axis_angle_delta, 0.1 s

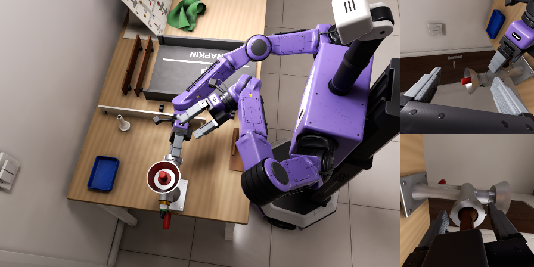R 506 317 139, -18 98 0, -29 -5 95, 76. L 453 250 280, 66 69 -28, -34 -6 -94, 94. Base. Camera 237 639 1156, 19 -39 -90, -95 -32 -6

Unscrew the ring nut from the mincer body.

right position: 0.0 0.0 0.0; rotation: 0.17 -0.98 0.00 14.5; gripper: 4.0
base: 0.0 0.0 0.0
